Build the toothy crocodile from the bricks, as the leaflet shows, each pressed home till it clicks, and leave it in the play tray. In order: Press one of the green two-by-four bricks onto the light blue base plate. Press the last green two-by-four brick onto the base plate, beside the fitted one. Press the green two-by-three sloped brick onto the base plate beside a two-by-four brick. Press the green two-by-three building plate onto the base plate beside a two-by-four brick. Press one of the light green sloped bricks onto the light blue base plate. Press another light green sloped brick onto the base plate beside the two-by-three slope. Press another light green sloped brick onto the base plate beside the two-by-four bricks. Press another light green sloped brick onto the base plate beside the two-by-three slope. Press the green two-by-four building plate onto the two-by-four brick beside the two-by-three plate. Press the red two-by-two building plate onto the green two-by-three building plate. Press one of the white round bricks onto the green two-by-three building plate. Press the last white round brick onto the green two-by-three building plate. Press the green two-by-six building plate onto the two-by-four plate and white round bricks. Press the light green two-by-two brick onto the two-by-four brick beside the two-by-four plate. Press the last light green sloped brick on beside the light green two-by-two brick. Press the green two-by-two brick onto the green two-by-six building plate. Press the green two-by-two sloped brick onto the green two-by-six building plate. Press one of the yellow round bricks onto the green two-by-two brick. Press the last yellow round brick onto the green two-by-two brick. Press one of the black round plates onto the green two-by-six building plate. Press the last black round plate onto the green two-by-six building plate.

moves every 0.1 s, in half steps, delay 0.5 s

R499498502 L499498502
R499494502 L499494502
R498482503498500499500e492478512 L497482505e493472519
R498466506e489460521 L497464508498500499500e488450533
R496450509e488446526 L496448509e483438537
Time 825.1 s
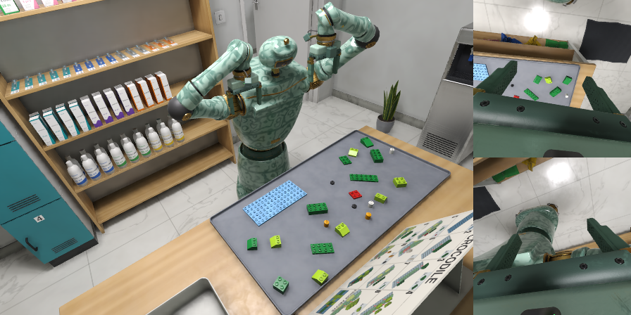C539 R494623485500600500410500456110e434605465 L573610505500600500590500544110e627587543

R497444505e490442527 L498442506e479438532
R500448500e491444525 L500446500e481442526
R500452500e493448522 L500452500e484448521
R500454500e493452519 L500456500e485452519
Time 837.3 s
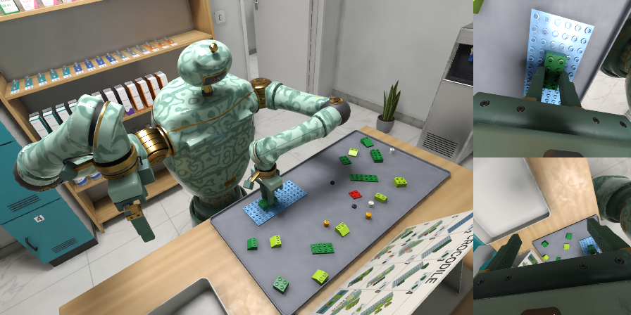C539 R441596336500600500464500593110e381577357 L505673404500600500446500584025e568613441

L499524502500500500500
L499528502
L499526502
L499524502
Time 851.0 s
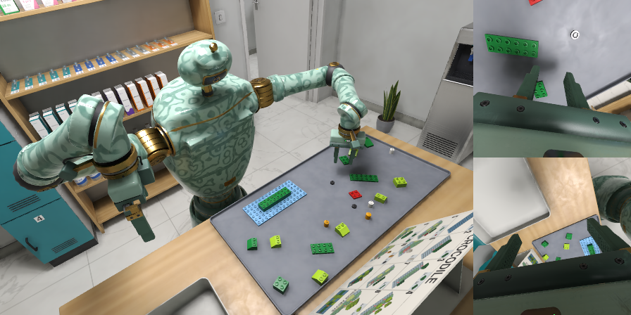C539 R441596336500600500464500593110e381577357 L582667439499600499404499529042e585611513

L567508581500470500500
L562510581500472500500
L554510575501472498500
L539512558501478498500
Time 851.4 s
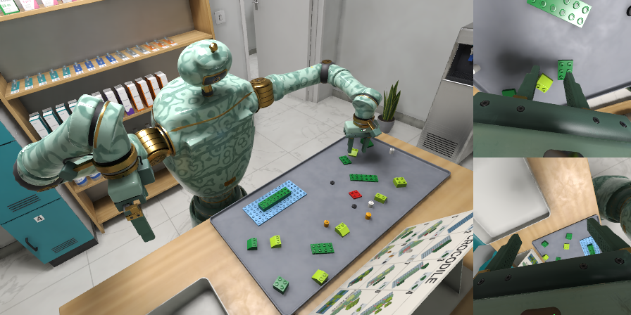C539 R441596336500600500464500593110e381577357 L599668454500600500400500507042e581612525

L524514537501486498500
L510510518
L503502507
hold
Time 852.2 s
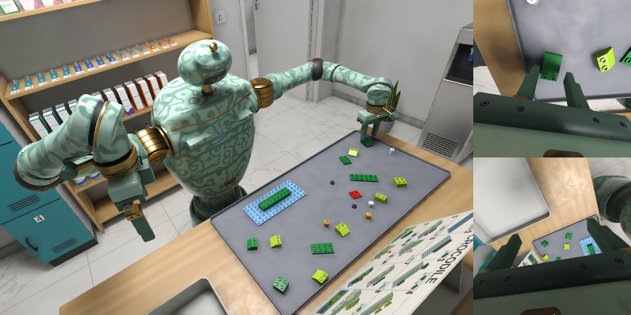C539 R441596336500600500464500593110e381577357 L620672480500600500404500473042e574613537

L500534500
L499526502
L499512502
hold
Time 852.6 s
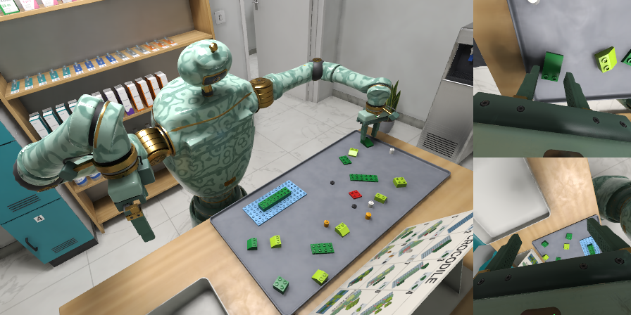C539 R441596336500600500464500593110e381577357 L620673480500600500404500473042e574613537

hold
L500500500500500500460
L500500500500500500460
L498500499500500500490
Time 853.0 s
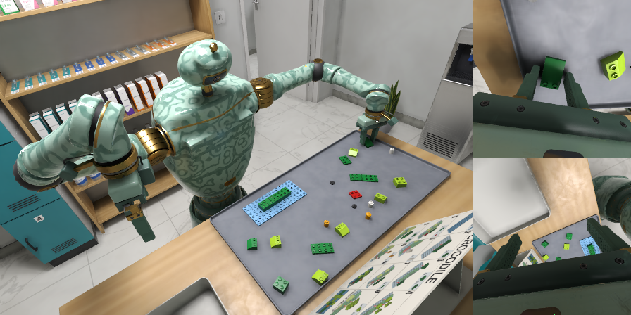C539 R441596336500600500464500593110e381577357 L620679480500600500404500473042e575614536

L500500500500500500490
L500500500500500500490
hold
hold
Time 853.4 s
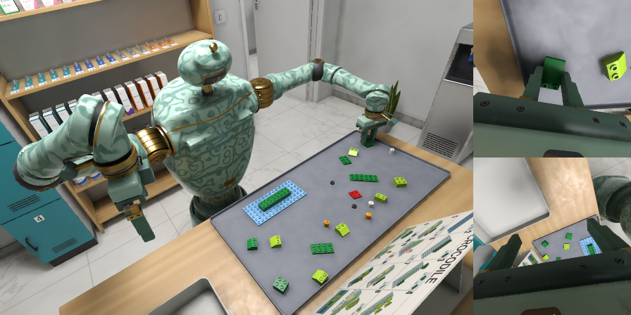C539 R441596336500600500464500593110e381577357 L620679480500600500404500472031e575614536

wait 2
L500478500
L495458497500502500500
L479454474500510500500
L459462450500518500500
L443474430500522500500
L432482421499524502500
L427488417499526502500
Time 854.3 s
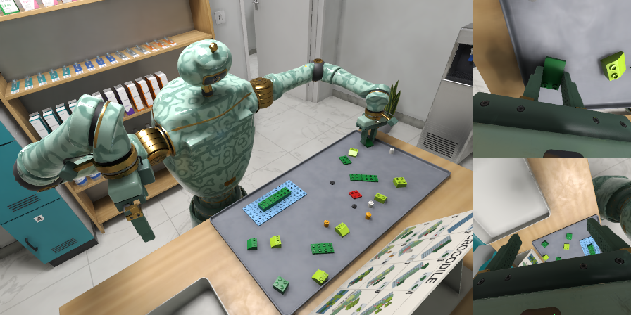C539 R441596336500600500464500593110e381577357 L620678480500600500404500472031e575614536

L423490420500526500500e524490459
L422492421500526500500
L421490423499526502500
L416494427499526502500
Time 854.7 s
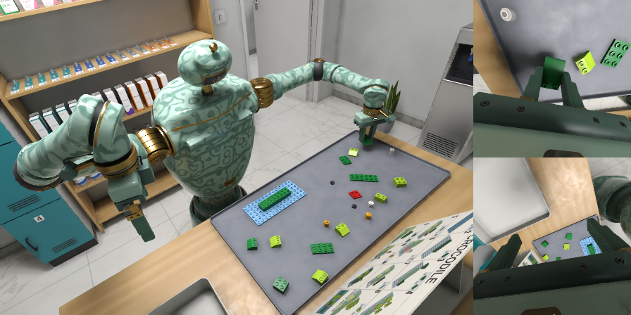C539 R441596336500600500464500593110e381577357 L613670470500600500401500483031e576613534

L415494429499526502500
L414496430499524502500
L413496432499524502500
L411496435500526500500e514492416
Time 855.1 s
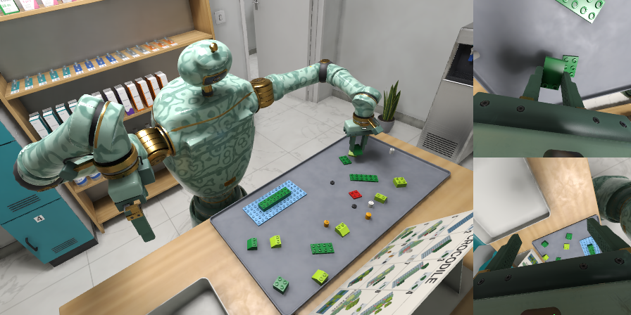C539 R441596336500600500464500593110e381577357 L597667453501600500400501502031e581611525

L410496437500526500500e509490413
L409496439499526502500e504494410
L405498441499526502500
L404500445499526502500
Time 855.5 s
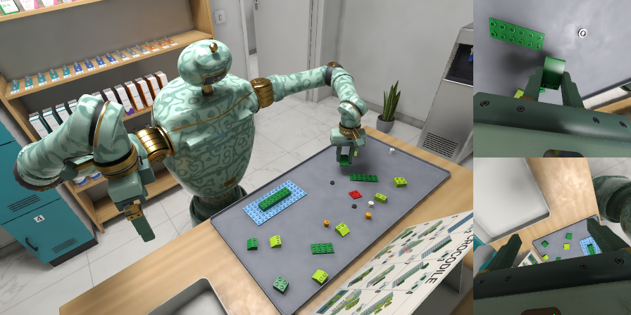C539 R441596336500600500464500593110e381577357 L579666438500600500402500520031e586611511

L403498447499526502500
L402498449499526502500
L401500450499526502500
L399500454499526502500
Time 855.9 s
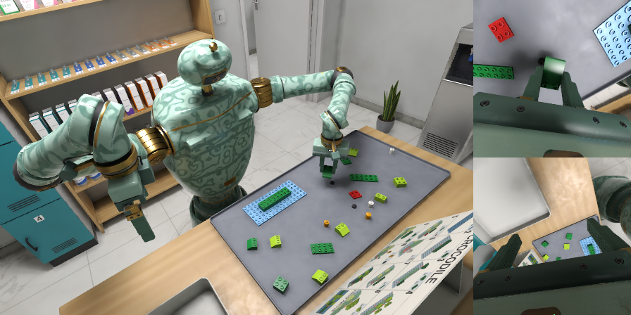C539 R441596336500600500464500593110e381577357 L560666424500600501408500539031e587609492

L398500456497526501500
L397502460498524499500
L396504462500524500500
L395504463499526502500
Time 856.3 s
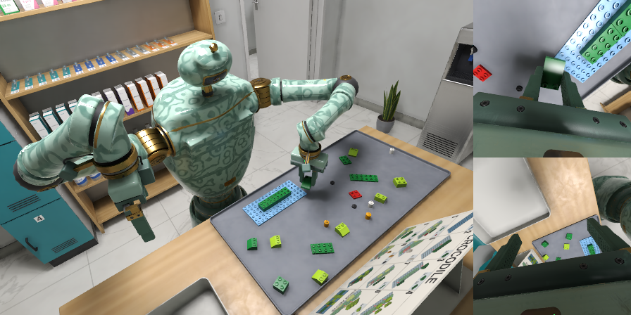C539 R441596336500600500464500593110e382577357 L539666413500600501417500556031e584609470

L398506466499526502500
L415510474499522502500
L435512482499516502500
L465514492
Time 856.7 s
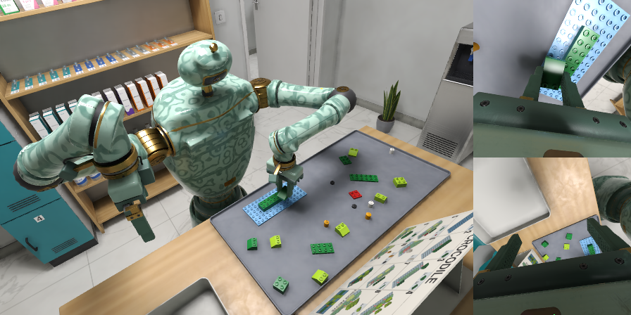C539 R441596336500600500464500593110e382577357 L517666404501600500429500570031e574609449

L488516497
L500522500
L502526501500502500500
L502518501
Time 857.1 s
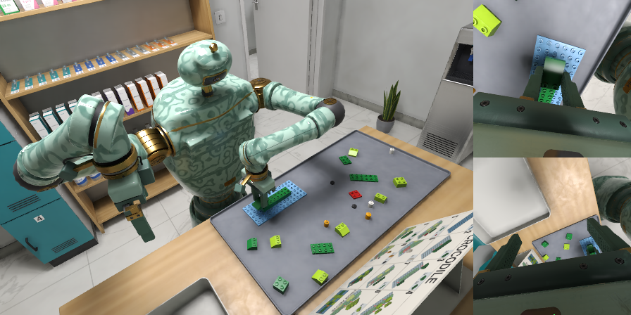C539 R441596336500600500464500593110e382577357 L496668397500600501442500582031e559610433

L500506500
hold
hold
hold
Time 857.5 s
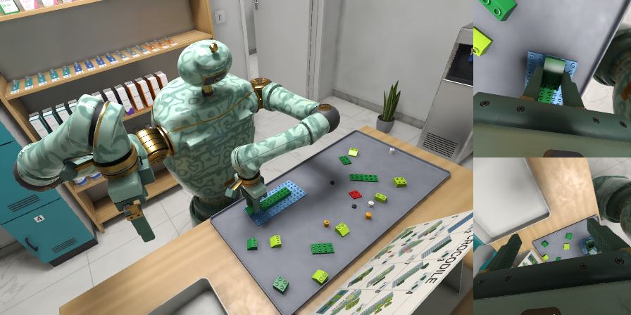C539 R441596336500600500464500593110e382577357 L491672396500600500445500584031e556612430

L506506506500498500500
L509512508
L507510507500498500500
L502506504
L501506503
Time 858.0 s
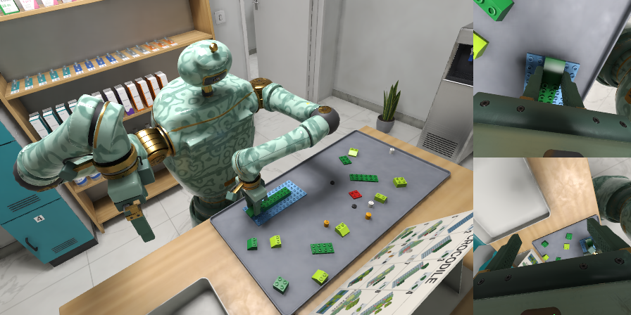C539 R441596336500600500464500593110e381577357 L492674396500600500446500584031e556613430

L500506500
L500510500
L500518500
L500524500
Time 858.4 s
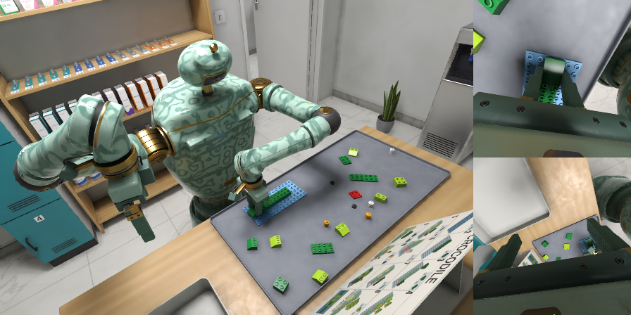C539 R441596336500600500464500593110e381577357 L493676397500600500445500583031e557615431

L500526500
hold
L500522500
L500512500
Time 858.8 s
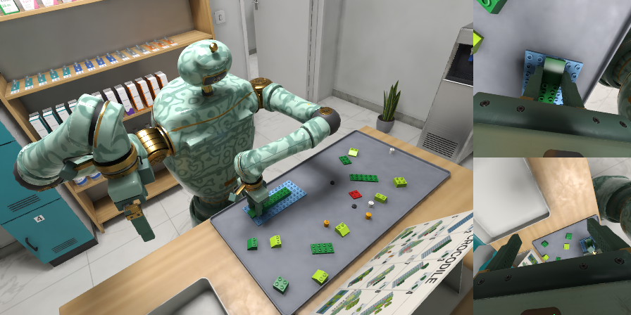C539 R441596336500600500464500593110e381577357 L493677397500600500445500583031e557615431

L500500500
L500498500
hold
hold
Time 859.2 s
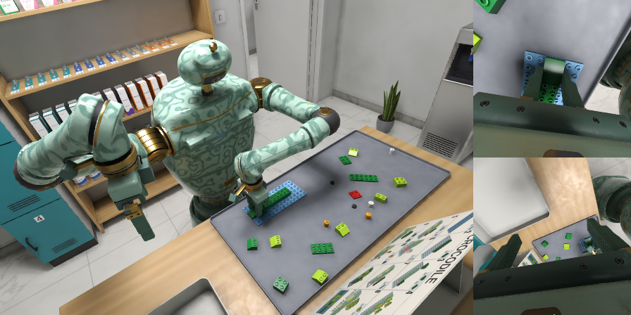C539 R441596336500600500464500593110e382577357 L493678397500600500445500583031e557615431

hold
L499498502498500499510
L499498502498500499507
hold
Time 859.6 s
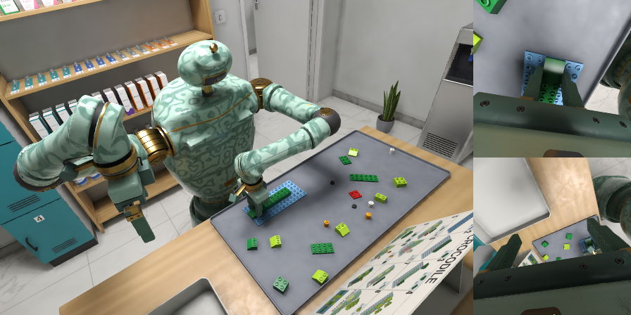C539 R441596336500600500464500593110e381578357 L493678397500600500445500583031e557615431

hold
L500496500
L500478500
L506460502500498500500
